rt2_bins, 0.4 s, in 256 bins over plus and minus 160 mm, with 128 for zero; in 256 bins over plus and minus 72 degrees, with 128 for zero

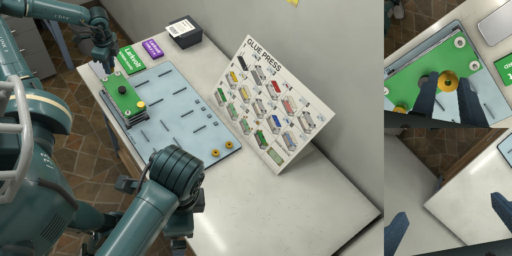R 404 -102 437, 0 0 -100, 0 100 0, 110. L 194 548 178, 0 0 -100, 29 96 0, 26. Base. Camera 393 -297 1054, 7 54 -84, 100 -8 4

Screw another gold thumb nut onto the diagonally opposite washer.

0 128 128 128 128 128 128 0 104 144 114 128 128 152 208 128 128 128
